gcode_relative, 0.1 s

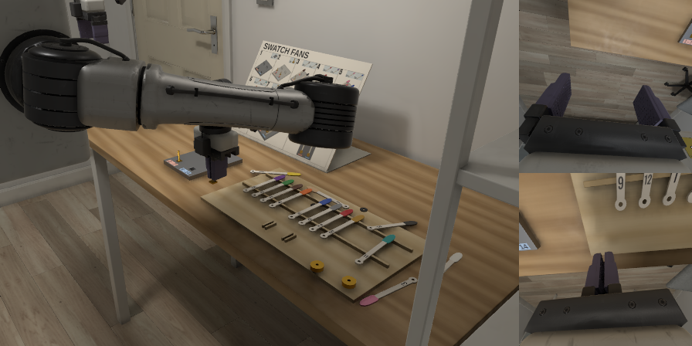R 375 -90 75, 0 0 -100, 11 -99 0, 3. L 332 443 304, 0 0 -100, 0 -100 0, 94. Base. Camera -146 -890 538, 56 70 -44, 78 -63 0

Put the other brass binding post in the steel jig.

T1 G91 G1 X6.7 Y26.4 Z0.0 A-0.1 B0.1 C-0.8 S0.3
